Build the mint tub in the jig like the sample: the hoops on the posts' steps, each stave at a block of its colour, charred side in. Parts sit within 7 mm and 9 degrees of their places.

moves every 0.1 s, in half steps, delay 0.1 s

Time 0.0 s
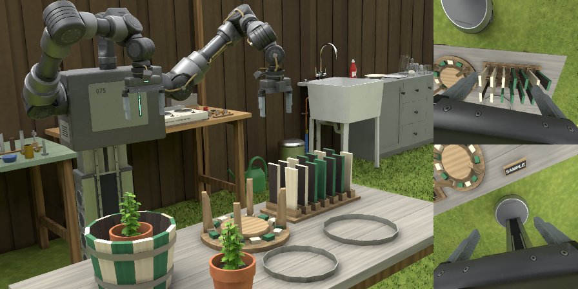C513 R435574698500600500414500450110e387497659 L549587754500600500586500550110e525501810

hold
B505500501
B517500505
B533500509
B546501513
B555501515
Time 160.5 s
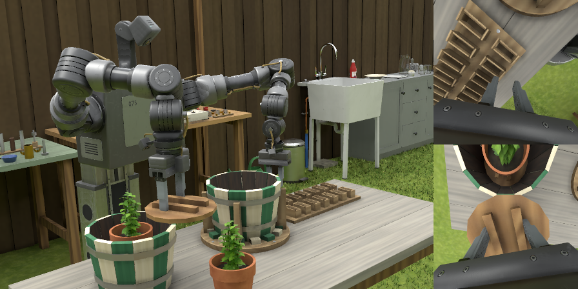C513 R466607569500600500544500590066e409527592 L545650735501600500410501543030e559553787

R552498611502464499500e529486518
R550498612502462499500e537486522
R549500611502462499500e542488526
R549498611502464499500
R550498612502464499500
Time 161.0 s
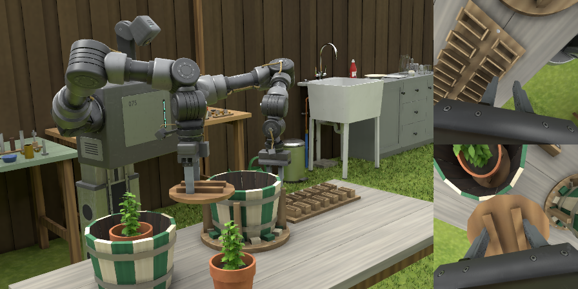C513 R477606595500600499514501599066e417523597 L545650735501600500410500543030e559553787

R550498612500464500500
R549500611500464500500
R549500611500464500500
R549500611502464499500
R550500608502464499500
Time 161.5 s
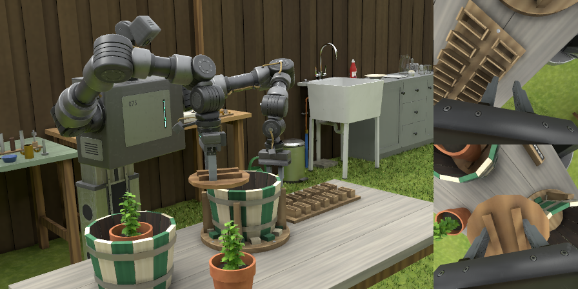C513 R489606623500600500483501599066e431521607 L546650735501600500410501543030e559553787

R548502609502464499500e564492564
R548502609500464500500
R549506611500464500500
R548510609500464500500
R545522602502466499500
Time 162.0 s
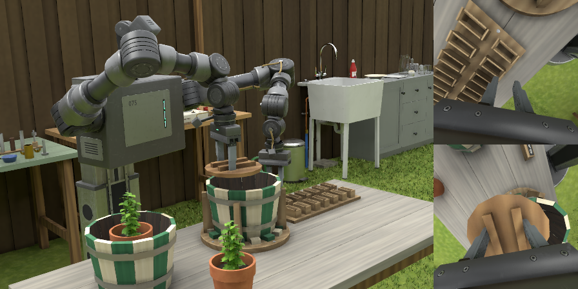C513 R501607650500600500454500589066e446519624 L545650735501600500410501543030e559553786

R541534590502470499500
R525544556502482499500
R511544524
R500530503
R498512497
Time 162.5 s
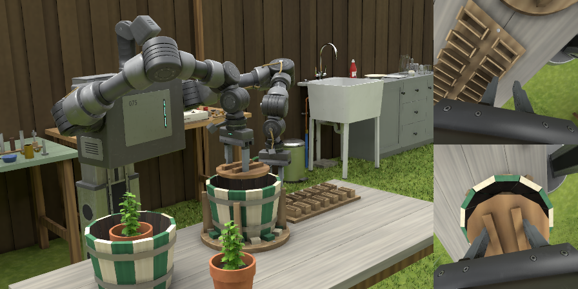C513 R509616668500600500437500578066e458525636 L546650735500600500410501543030e559553787

hold
hold
hold
hold
R499522498499498498500
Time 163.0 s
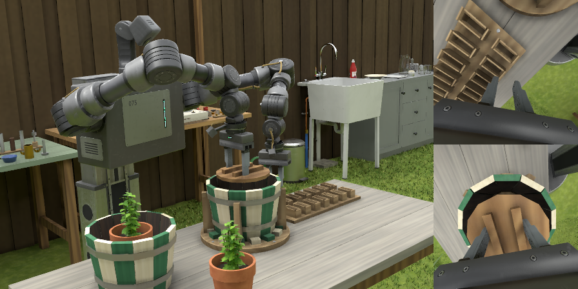C513 R508617668500600501438500578066e458526636 L546650735501600500410501543030e559553787

R499548496
R499578498
R502590499
R500598500
R500596500
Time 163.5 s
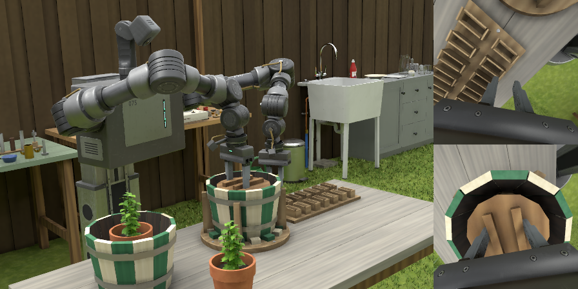C513 R508630667500600500437500578066e461535634 L546650735501600500410501543030e559553787

R498596501
R497590500
R500570500
R500552500
R500538500
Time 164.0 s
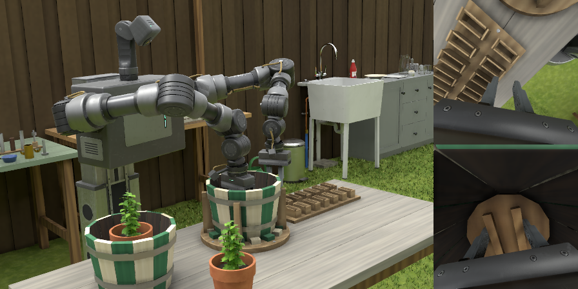C513 R508653667500600500437500578066e466551634 L546650735501600500410501543030e559553787

R498530501
R498518501
hold
hold
hold
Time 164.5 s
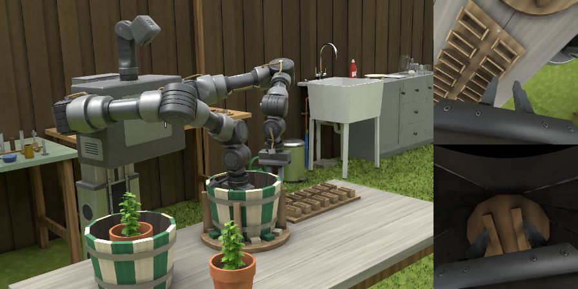C513 R508659667500600500437500577066e467556635 L546650735501600500410501543030e559553787

R500502500500500500512
hold
hold
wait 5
R499478498
R499450498
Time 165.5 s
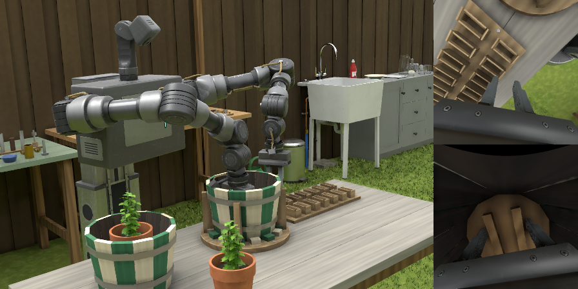C513 R508659667500600500437500577077e467556635 L545650735501600500410501543030e559553787

R502414499
R500392503
R500372500
R500362500500500500494
R500360500
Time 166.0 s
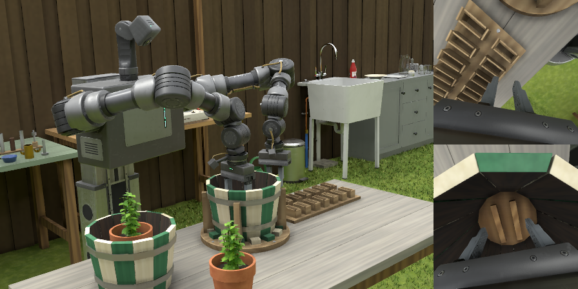C513 R509639667501600500437500577078e463541634 L546650735500600500410500543030e559553787

R497360500500500500490
R498360497
R497366490502500499492
R488390454506496495500
R477422414511494492495
